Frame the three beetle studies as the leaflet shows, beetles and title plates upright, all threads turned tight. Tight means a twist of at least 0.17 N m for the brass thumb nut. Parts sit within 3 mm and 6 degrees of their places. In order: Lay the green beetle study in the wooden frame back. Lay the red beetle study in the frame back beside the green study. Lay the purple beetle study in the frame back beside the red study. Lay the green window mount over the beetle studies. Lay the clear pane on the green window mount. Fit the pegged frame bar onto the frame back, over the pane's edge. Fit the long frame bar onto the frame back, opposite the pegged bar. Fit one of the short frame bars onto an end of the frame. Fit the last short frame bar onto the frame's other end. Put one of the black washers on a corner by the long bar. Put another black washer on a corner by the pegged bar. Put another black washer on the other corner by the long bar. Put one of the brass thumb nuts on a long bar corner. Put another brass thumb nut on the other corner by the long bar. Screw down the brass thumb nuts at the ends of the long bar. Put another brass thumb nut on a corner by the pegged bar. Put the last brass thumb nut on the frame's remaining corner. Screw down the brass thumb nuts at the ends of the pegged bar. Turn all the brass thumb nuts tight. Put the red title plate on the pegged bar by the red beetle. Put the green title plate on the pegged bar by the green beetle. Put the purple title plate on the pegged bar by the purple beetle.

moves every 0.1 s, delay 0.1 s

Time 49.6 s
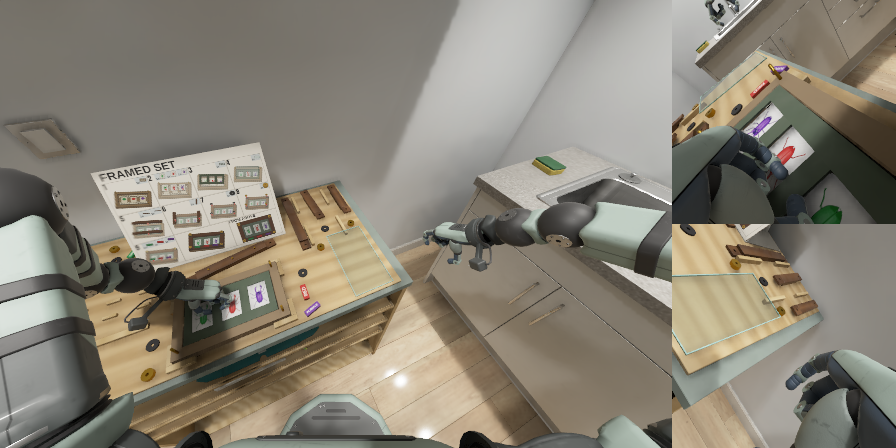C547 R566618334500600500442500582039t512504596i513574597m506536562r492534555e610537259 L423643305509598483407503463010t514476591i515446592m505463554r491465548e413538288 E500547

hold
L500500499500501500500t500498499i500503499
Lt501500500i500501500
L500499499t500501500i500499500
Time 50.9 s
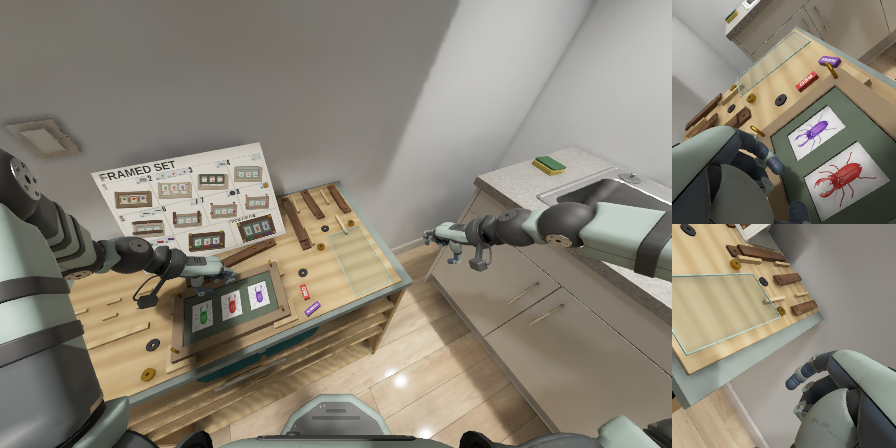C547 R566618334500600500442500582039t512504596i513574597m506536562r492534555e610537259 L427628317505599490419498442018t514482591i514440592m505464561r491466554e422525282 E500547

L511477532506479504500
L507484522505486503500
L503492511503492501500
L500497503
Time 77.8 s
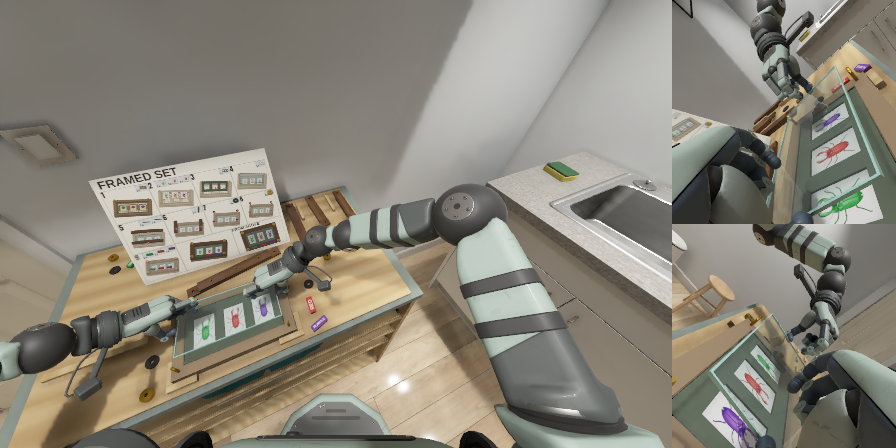C547 R456630308468594486414465464029t513511590i513567591m505536563r492534556e546556303 L416629293531594517435534432029t513489591i513432592m505464562r491466555e383603207 E500547

Lt501498499
L503499499
hold
hold
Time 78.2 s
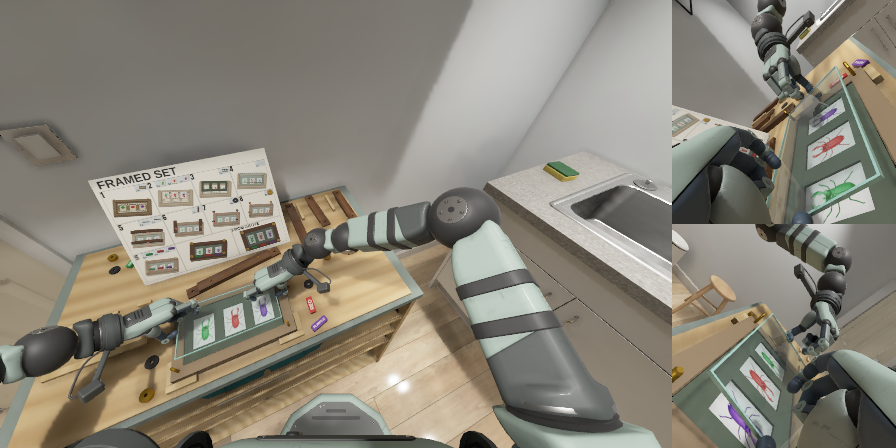C547 R455632308468594486414465464029t513511590i513567591m505536563r492534556e546557303 L415631293530594517435534432029t513489590i513432592m505464562r491466555e383602205 E500547

R499500497501499501500 L504501500502500500500
R500502498503500501500 L505503501504501500500
R501504497505500501500 L505506501506501501500
R502505497507500502500t500503499 L506507501507501501500
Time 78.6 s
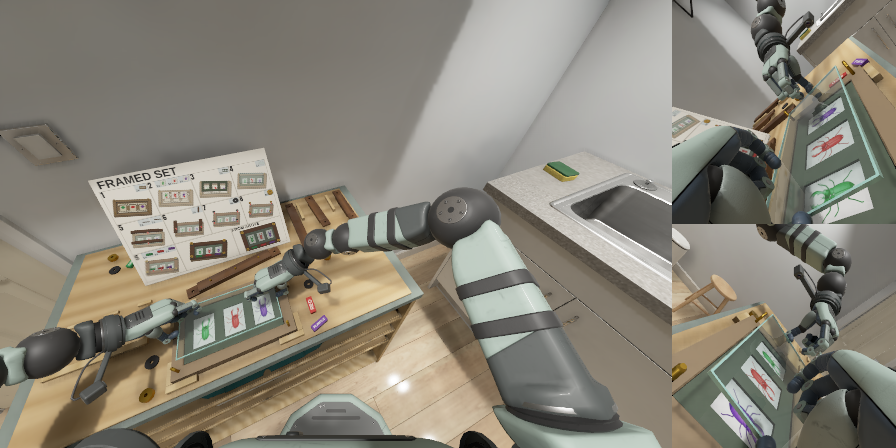C547 R456632308467594488414465463029t513511590i513567591m505536563r492534556e546557303 L416632293530593520435535433029t513489590i513432592m505464562r491466555e384603205 E500547

R501505497507500502500 L506507500506501501500
R501504497505500502500 L505506500505500501500
R500506497503500501500t499503499 L504508500504500501500
R499507497 L504508500
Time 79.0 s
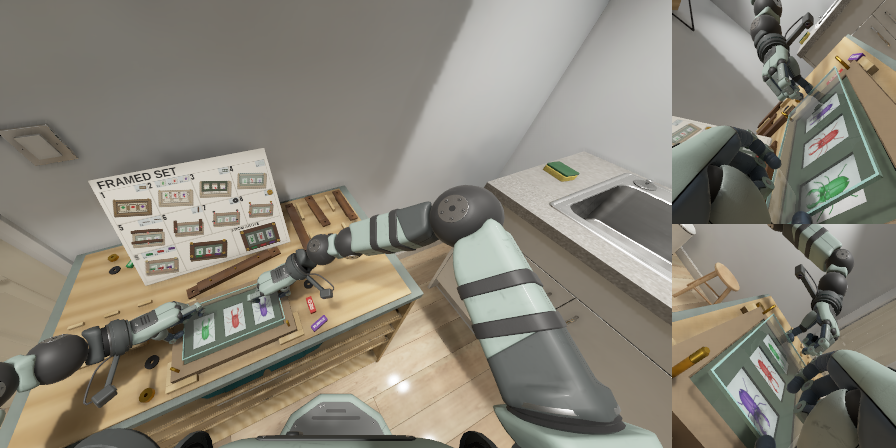C547 R457635308466594496414467461028t513511591i513567591m505536563r492534556e546556303 L417635294529592527434539436029t513489590i513432592m505464562r491466555e386605202 E500547

R498504497
L503501499
hold
R498498496
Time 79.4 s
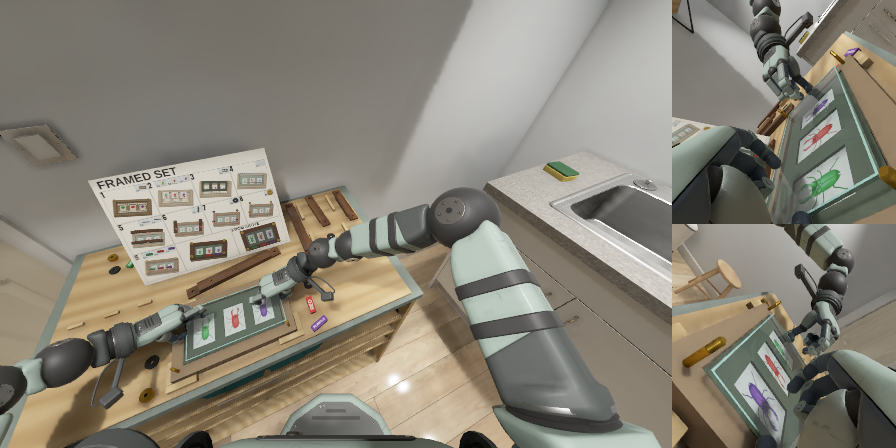C547 R457637309466594497414468461028t513511591i513567591m505536563r492534556e546557303 L417637294528592528433540437029t513489590i513432592m505464562r491466555e387606202 E500547

L503499500500500501500
R499499496t500502499 L504501500498499506500
R499499496501500501500 L505503500496499511500
R500499497 L505504500495498514500
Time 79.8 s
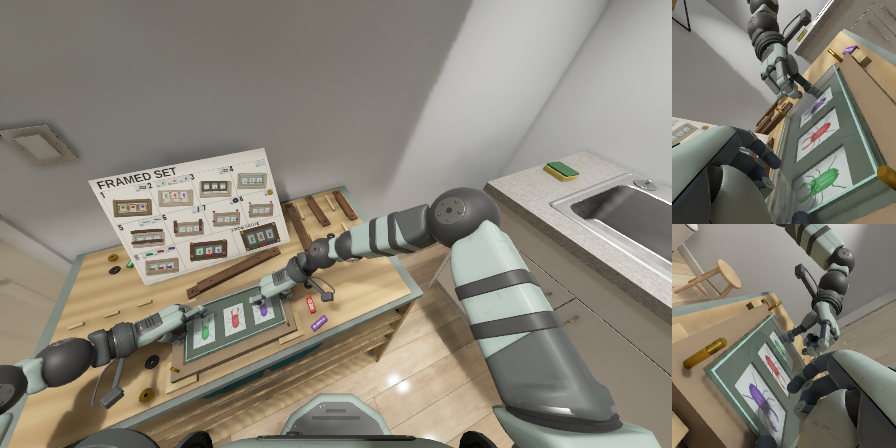C547 R457637308466594498414468461028t513511591i513567591m505536563r492534556e546557303 L417637294527592528433539437029t513489590i513432592m505464562r491466555e386605202 E500547

R500499497 L504504500495498513500
R500499498 L501502499497499508500
R500499498 L497501498
R500499498 L496500497
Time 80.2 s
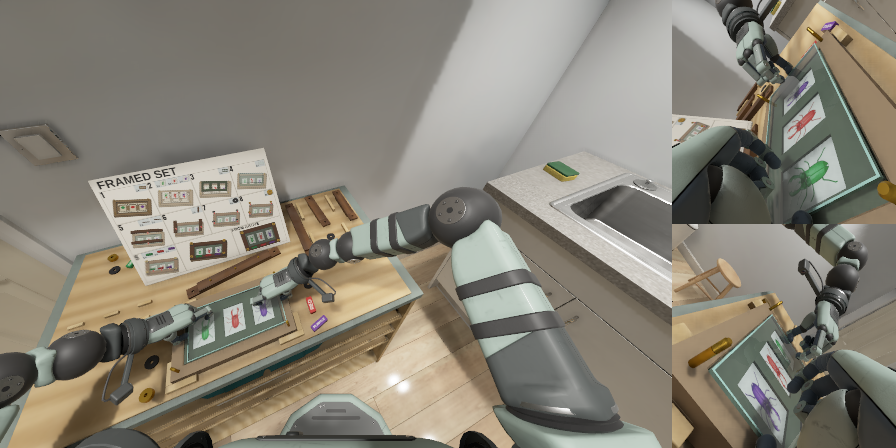C547 R457637308465594498414468460028t513512590i513567591m505536563r492534556e546557303 L417640294509597521429521433028t513488590i513432592m505464562r491466555e383602205 E500547

R500499498500500499500t499500500 L496499496
R500500498502501494500 L496498497t500501500
R500501499505502489500t499499500 L496498497
R500503499506502486500t500498500 L497498497
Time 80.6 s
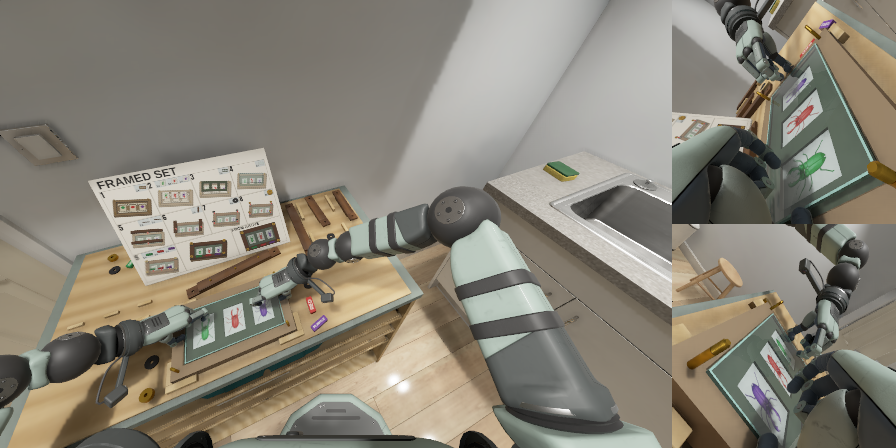C547 R457638308468595499413470460027t512513590i513567591m505536563r492534556e544555302 L414640293509597521429521433027t514487590i513432592m505464562r491466555e383601204 E500547

R500504499505501487500 L497498497t499501501
R502503500503501492500 L498497498
R505502501t501499500 L500496499t499501500
R506501501 L501495499e500502503
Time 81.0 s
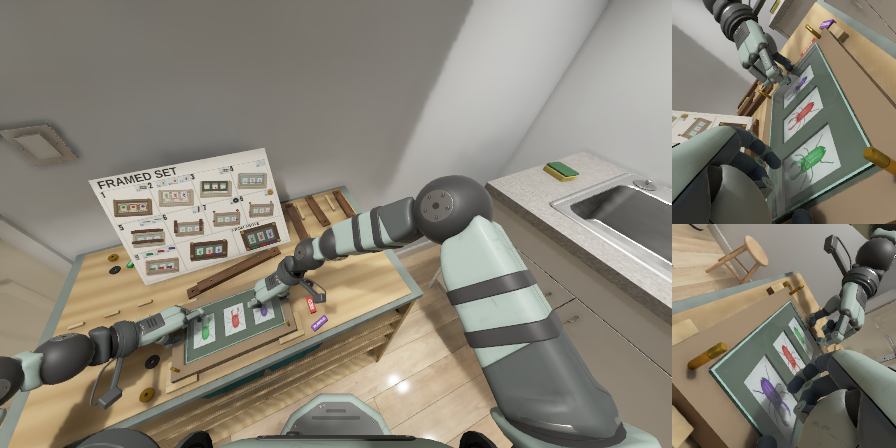C547 R457639308484599506409488461028t512512590i513567591m505536563r492534556e537549299 L413639293509597521429521433028t514488590i513432592m505464562r491466555e384601203 E500547

R505500501 L501494499
L501491499
L501489499
R498499498 L501487499
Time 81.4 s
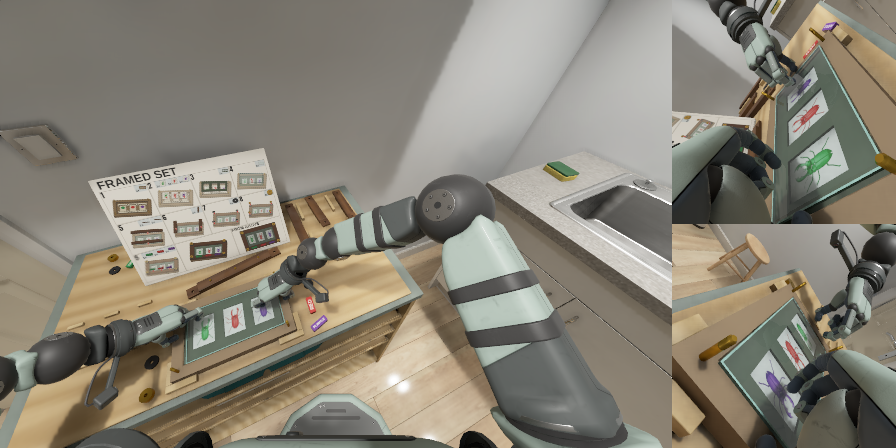C547 R459640309485599506409489461028t513511590i513567591m505536563r492534556e538549299 L413637292509597521429521433028t513489590i513432592m505464562r491466555e383601204 E500547

R495499497 L501488499
R494499496 L501490499
R494500496 L501492499
R495500496 L501494499
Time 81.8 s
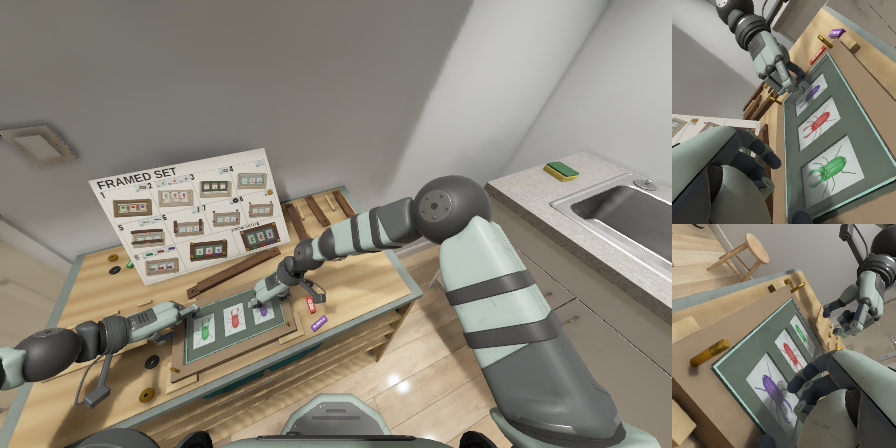C547 R457640308485599506409489461028t513511590i513567591m505536563r492534556e537549299 L413632292509597521429521433028t513489590i513432592m505464562r491466555e383600205 E500547

R495499496 L501495499
R496499497
R497499497
hold
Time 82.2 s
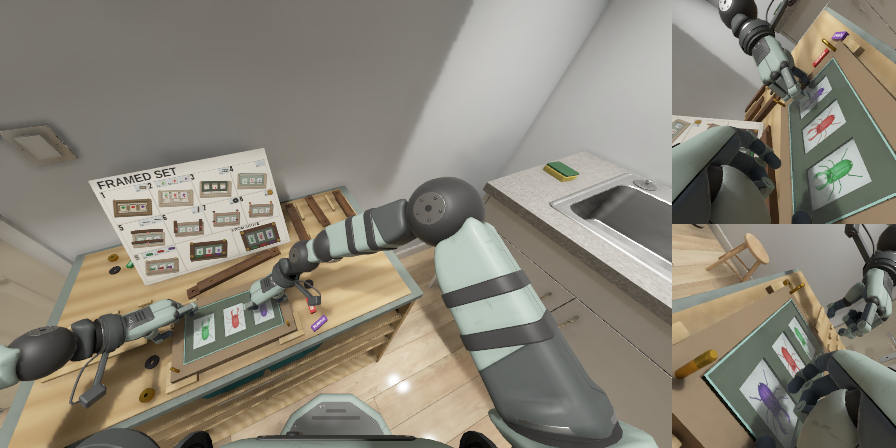C547 R455640307485599506409489461028t513511590i513567591m505536563r492534556e535550299 L413630292509597521429521433028t513489590i513432592m505464562r491466555e382600205 E500547

R500499498
R502497500
R503495500
R504491501
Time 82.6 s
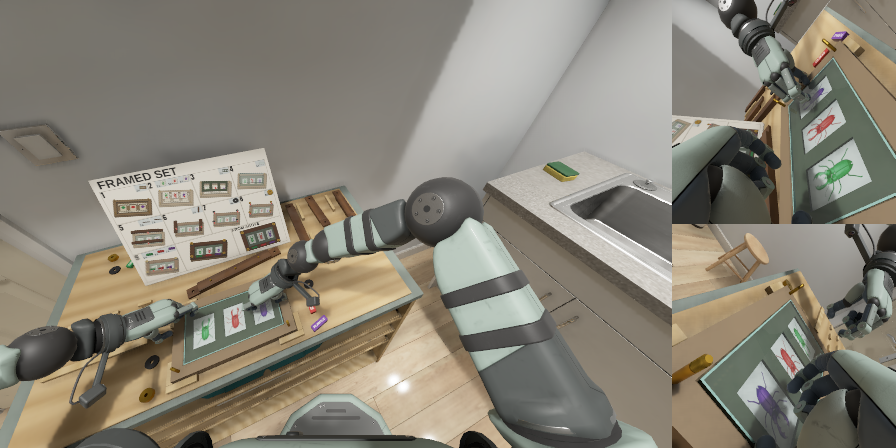C547 R454640307485599506409489461028t513511590i513567591m505536563r492534556e535549299 L413630292509597521429521433028t513489590i513432592m505464562r491466555e382600205 E500547

R505487501
R505482500e508490498
R504480500e507489497
R502486500e503493498
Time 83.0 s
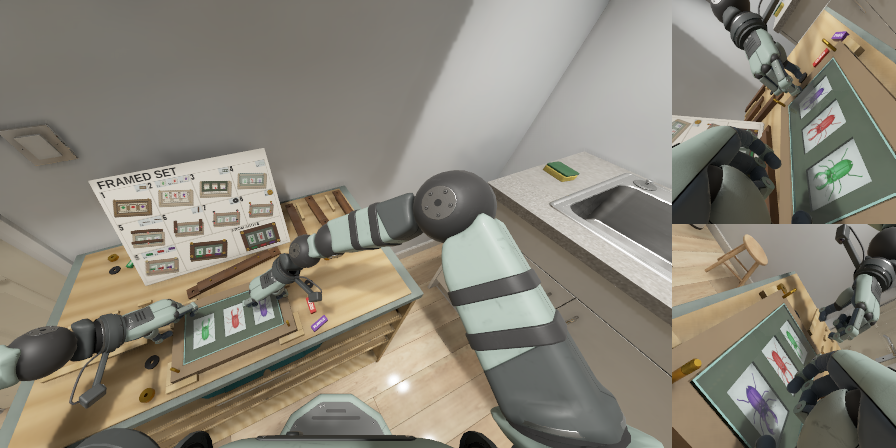C547 R456636308485599506409489461028t513511590i513567591m505536563r492534556e537546298 L413630292509597521429521433028t513489590i513432592m505464562r491466555e382600205 E500547

Re500498499
hold
hold
hold
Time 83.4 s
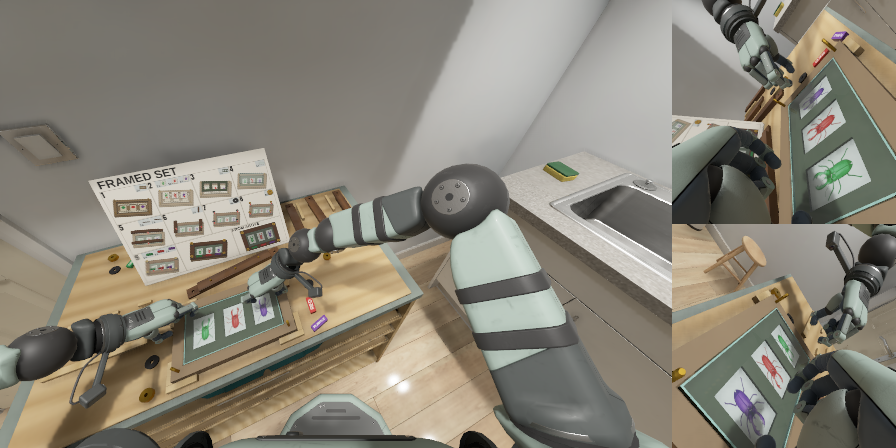C547 R456631308485599506409489461028t513511590i513567591m505536563r492534556e538544297 L413630292509597521429521433028t513489590i513432592m505464562r491466555e382600205 E500547

hold
hold
R502500499 L502498499
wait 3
R502494499 L501495500500499500500
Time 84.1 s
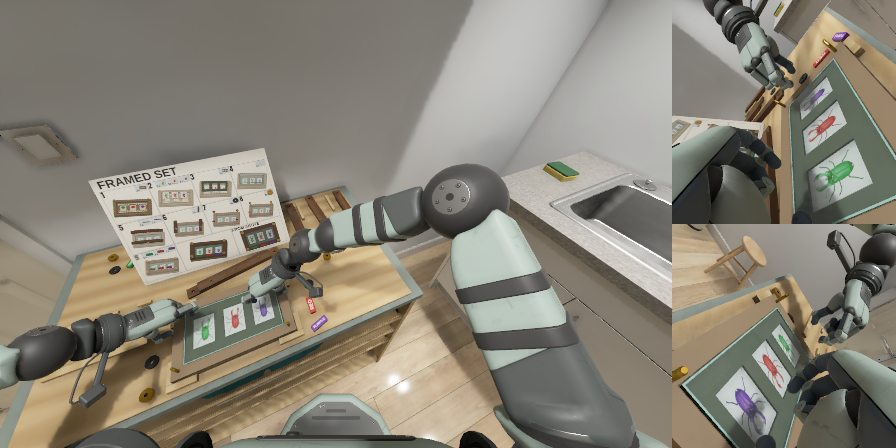C547 R456631308485599506409489461028t513511590i513567591m505536563r492534556e538544297 L413630292509597521429521433028t513489590i513432592m505464562r491466555e382600205 E500547

R506489500500502500500 L502491502499497500500
R518490502499506500500 L504493509497490499500
R531493506499510499500 L506499519496481498500
R546495510498515499500 L508503529494472497500
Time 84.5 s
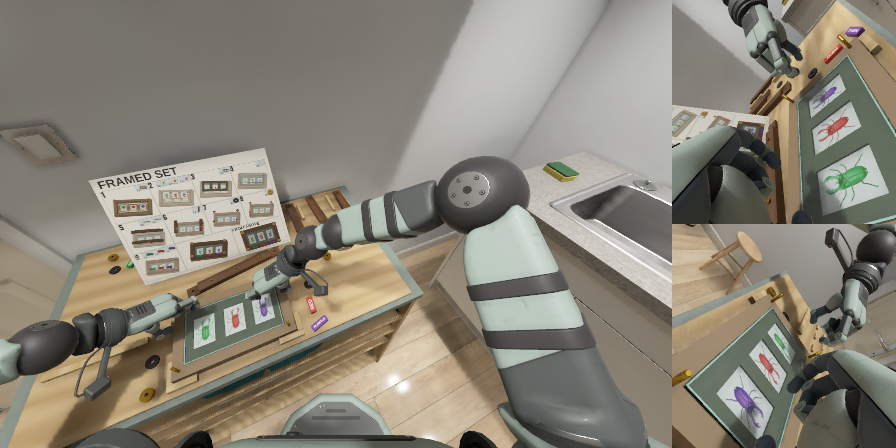C547 R459629308485599506407489465028t513511590i513567591m505536563r492534556e542541297 L414628294508598520433520428028t513489590i513432592m505464562r491466555e381599207 E500547

R555494512497518499500 L509504536493466497500
R558494512496520499500e549488492 L510505539493463497500
R557494512496520499500 L511505539493462497500
R551495510497518499500 L509504535494465498500
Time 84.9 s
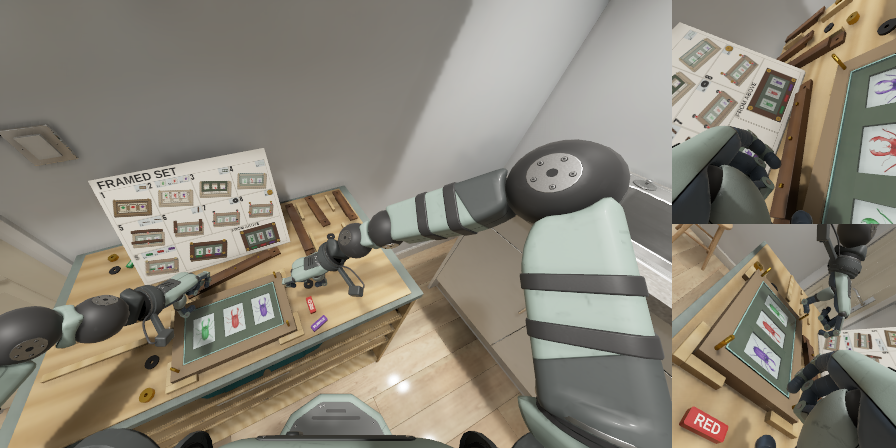C547 R480626313488599506401489489028t513511590i513567591m505536563r492534556e559535294 L417630308505599512473513405028t513489590i513432592m505464562r491466555e375589221 E500547

R545495509498515498500 L508504530495469499500e506431577
R543495508498514498500 L507503527495471500500e522432579
R546494509498516499500 L506502529496471501500e539437581
R552495510497518499500 L509504530496470501500e551452578
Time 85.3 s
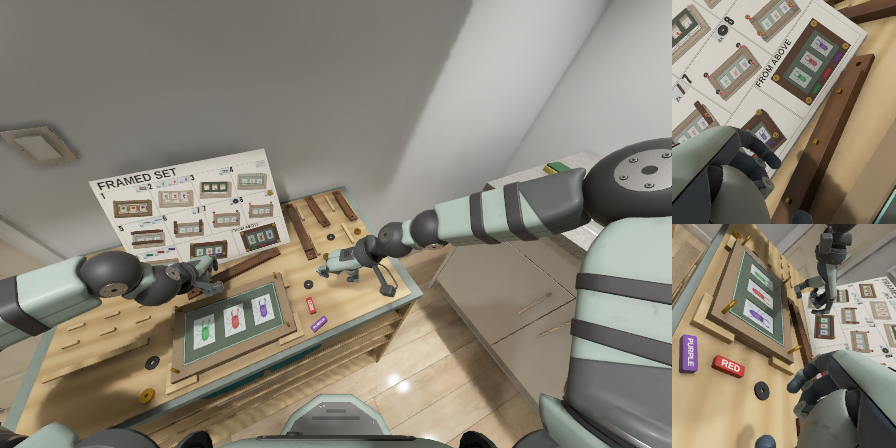C547 R502624318492600504402491516028t513511590i513567591m505536563r492534556e574531288 L420633323502600504524504403028t513489590i513432592m505464562r491466555e376562252 E500547

R557494512497519498500 L510502526497474501500
R558494512498520498500 L508501519497480501500
R558493512498520498500 L504500510499488500500
R558493511498520497500
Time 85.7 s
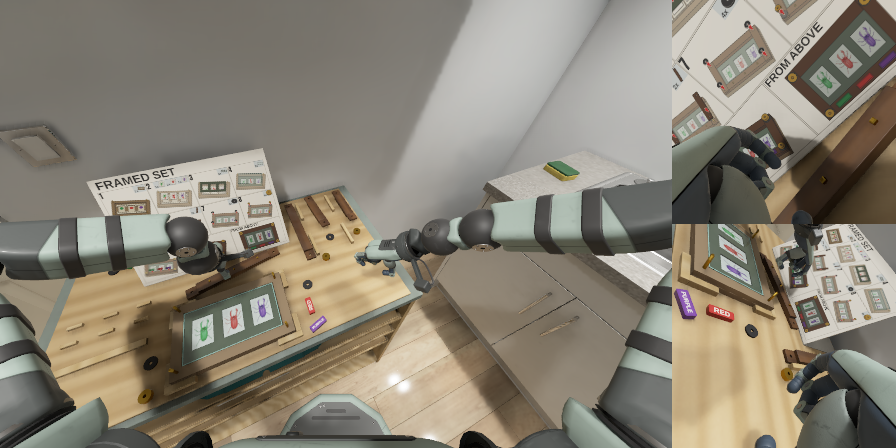C548 R525622323494600503410494544028t513511590i513567591m505536563r492534556e588529277 L422634333500600499555500417028t513489590i513432592m505464562r491466555e394547277 E500547

R558493512498521497500
R558493513498521497500e522502476
R557494513498520498500 L500500500
R553495512499518498500
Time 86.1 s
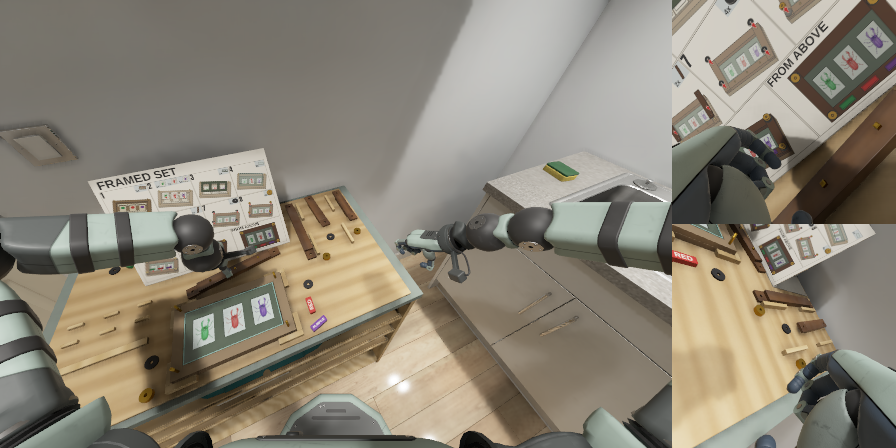C547 R551619329498600501427498569028t513511590i513567591m505536563r492534556e600529266 L422634334500600500557500418028t513489590i513432592m505464562r491466555e397547280 E500547

R542496509499515498500
R530496506500511498500
R516497503500506498500
hold
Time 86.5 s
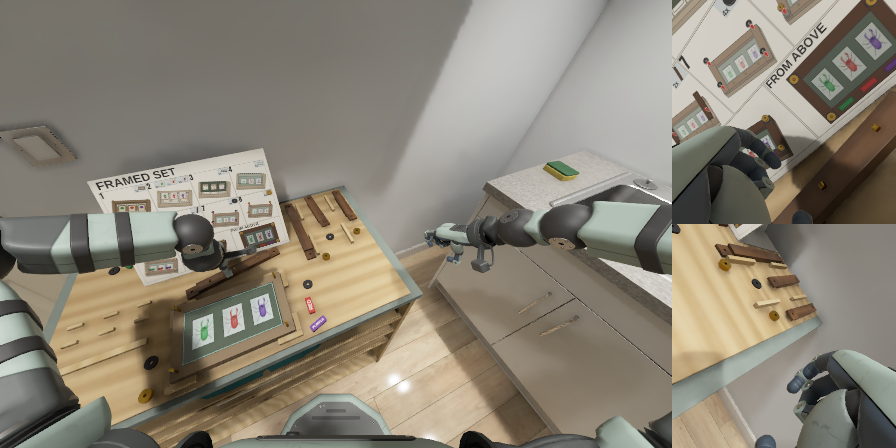C547 R567618333500600500442500582028t513511590i513567591m505536563r492534556e604530260 L422634334500600500557500418028t513489590i513432592m505464562r491466555e396547280 E500547

R500500499
hold
hold
hold
R499499499
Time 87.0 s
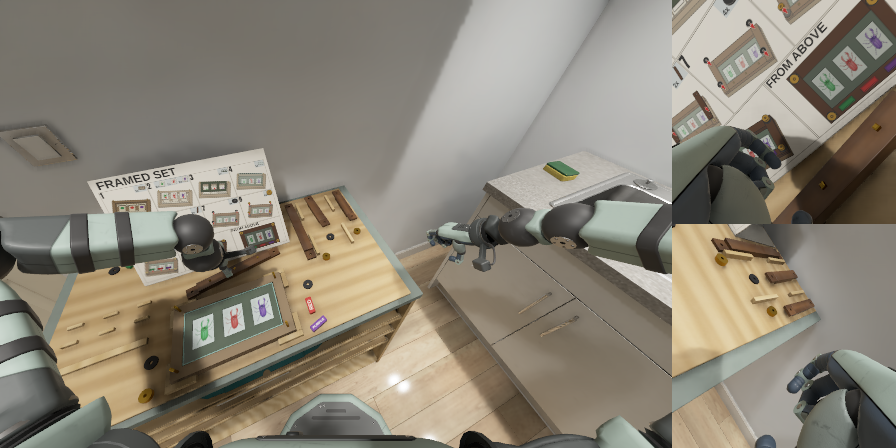C547 R567618333501600500443501582028t513511590i513567591m505536563r492534556e604529259 L422634334500600500557500418028t513489590i513432592m505464562r491466555e397547280 E500547

R498499499 L499500499
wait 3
Lt500500501i500500501
Lt501503505i500496506m500500507
Lt501509511i502488512m499493524
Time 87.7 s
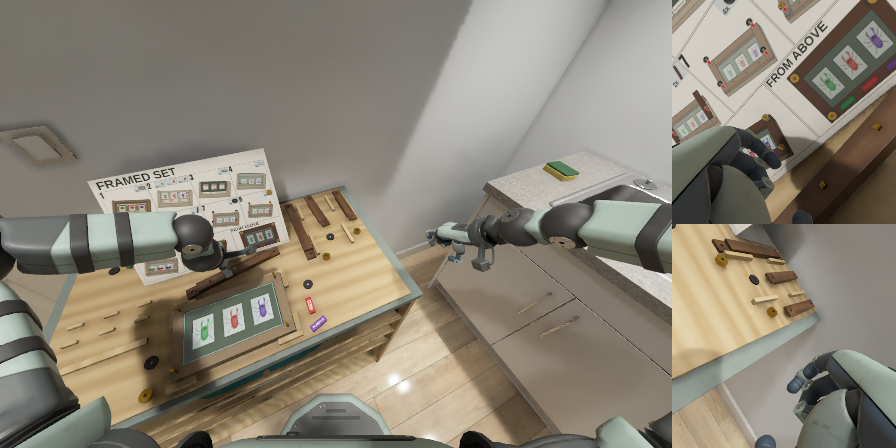C547 R567618333501600500443501582028t513511590i513567591m505536563r492534556e604529260 L422634334500600500557500418029t513489590i513432592m505464562r491466555e396547280 E500547

Lt501516512i504482511m499470539
Lt499517508i504484506m500451535
Lt500513503i505492502m501458521
Lt499507500i504497500m501472504
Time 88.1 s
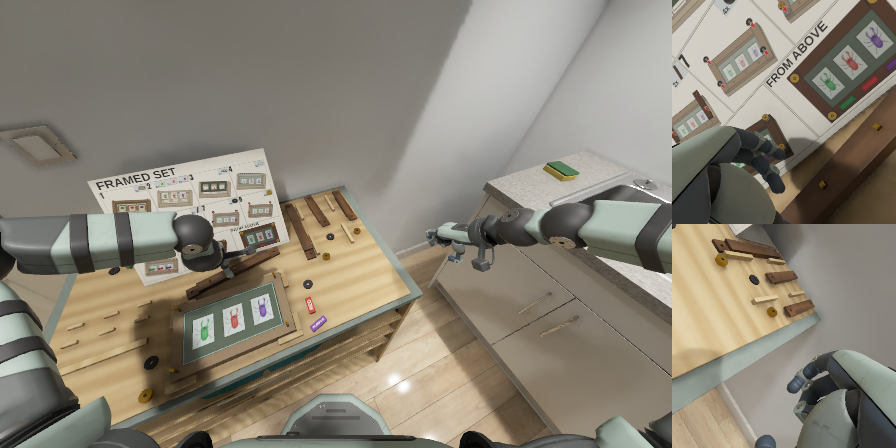C547 R567618333501600500443501582028t513511590i513567591m505536563r492534556e604529260 L422634334500600500557500418063t514503603i516414604m504441600r491466555e396547280 E500547

Lt499504500m501487500
hold
hold
hold
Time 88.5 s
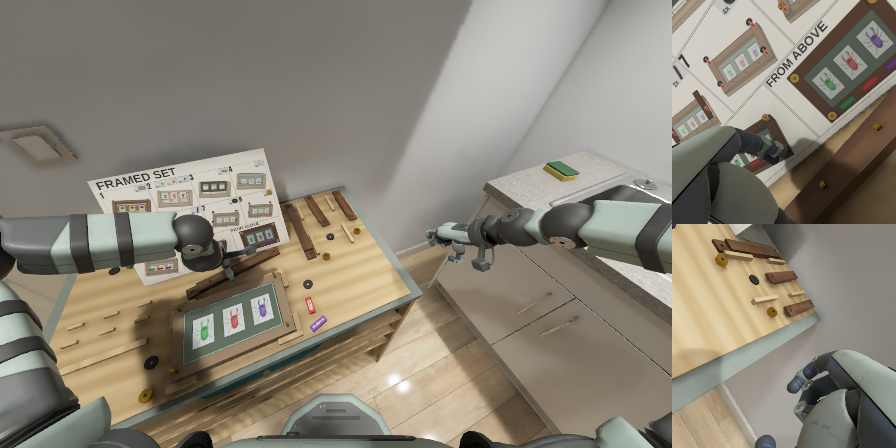C547 R567618333501600500443501582028t513511590i513567591m505536563r492534556e604529260 L422634334500600500557500418081t513511603i520414605m505412605r491466555e396547280 E500547

L499500499t500498501i501500500m500502500
L499501499t500495501i500503500m500506500
L499503498t500491501i500507500m500509500
L500503499t500489501i500508499m500511500
L500502499t500490501m500511500
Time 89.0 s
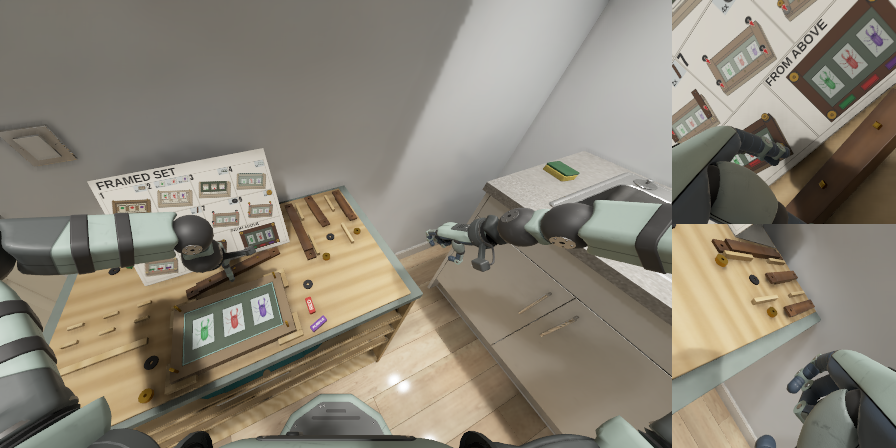C547 R567618333501600500443501582028t513511590i513567591m505536563r492534556e604529260 L421635334500600500557500418078t512507604i520419607m506416605r491466555e396548280 E500547

L500502499i500505499m500511500
L500502499t500496499i500507500m500511500
L500502499t500497498i500505500m500505500
L499502499t500494499i500505500m500504500
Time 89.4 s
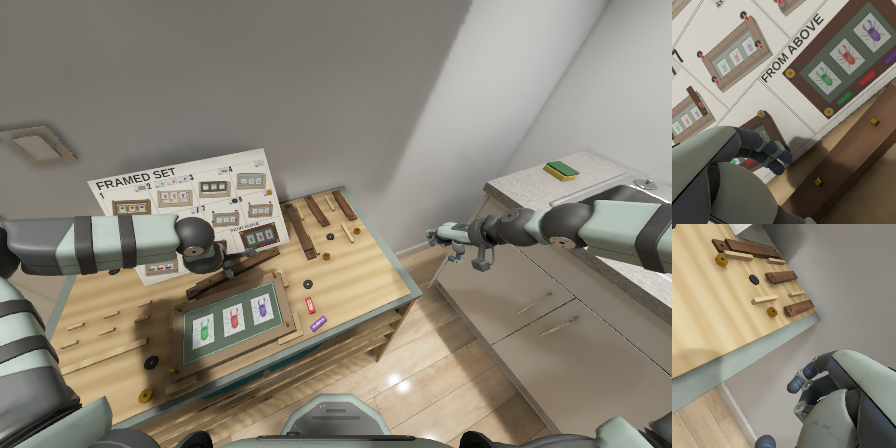C547 R567618333501600500443501582028t513511590i513567591m505536563r492534556e604529260 L422636333500600500557500418056t513496605i520427605m505429605r491466555e396548280 E500547

L499503499t500499500i500501500m500501500
L500503499501500499500t500497500i500503500m500504499
L500503499t500499500i500501500m500501500
L500505499t500496500i500502500
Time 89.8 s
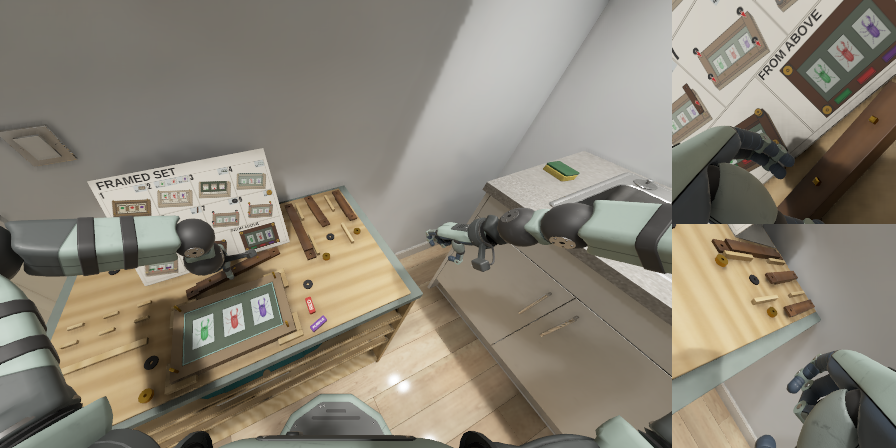C547 R567618333501600500443501582028t513511590i513567591m505536563r492534556e604529260 L421637334500600500557500418049t512493605i520431605m505433605r491466555e396549280 E500547

L500507499t500499500i500501500
L500510499t500496500i500503500m500502500
L500512499t500499500i500501500m500499500
L500509499t500498500i500501500m500501500
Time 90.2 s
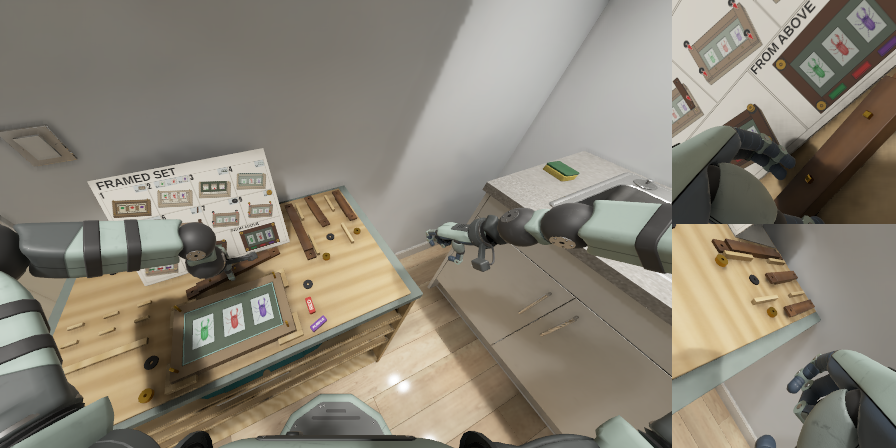C547 R567618333501600500443501582028t513511590i513567591m505536563r492534556e604529260 L421640334501600501557500418045t513491605i520433605m505434605r491466555e396551281 E500547

Li500499500m500499500
Lt500499500
Lt500499500
Lt500498500i500502500m500502500
L500499499500501500500t500495500i500506500m500506500
Lt500492500i500509500m500509500
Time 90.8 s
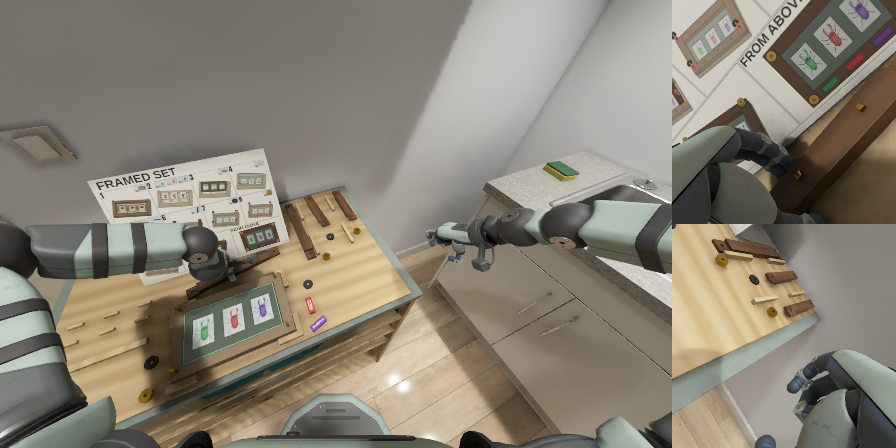C547 R567618333501600500443501582028t513511590i513567591m505536563r492534556e604529260 L421643334501600501557500418043t513489605i520433605m505434605r491466555e397552282 E500547

Lt500490500i500511500m500511500
Lt500489500i500506500m500505500
Lt500495500i500501500m500501500
Lt501491498i499504499m500504498
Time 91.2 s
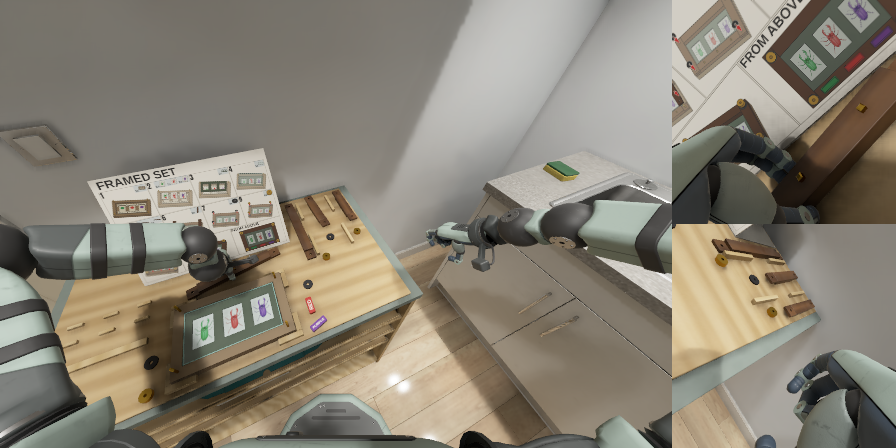C547 R567618333501600500443501582028t513511590i513567591m505536563r492534556e604529260 L421643334501600501556500417027t513482605i520442606m506442606r491466555e396552282 E500547

Lt502482494i499510497m499510496r500500497
Lt502476491i498514495m499514494
Lm499513495
Lt502474491i498514496m500514495r500500498
L500496498r500500498
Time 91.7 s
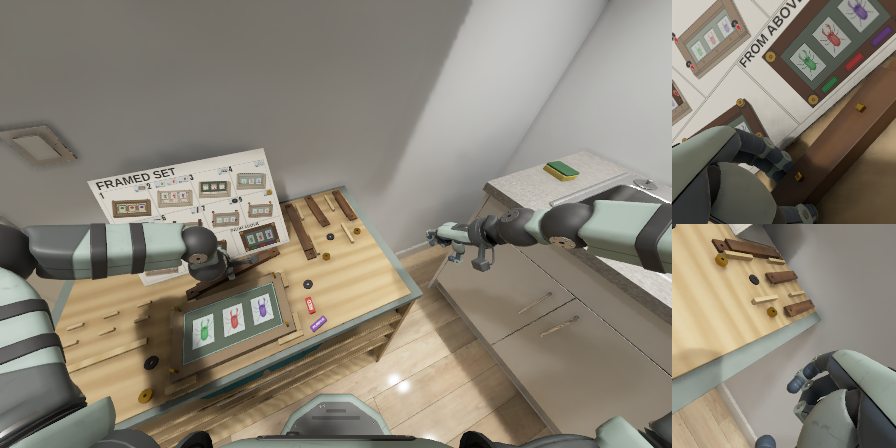C547 R567618333501600500443501582028t513511590i513567591m505536563r492534556e604529260 L421643334501600500556500417025t513480604i519443605m505443605r491466552e396552282 E500547

L501494496r500500498
L503491492
L505490488r500499498
L506490485
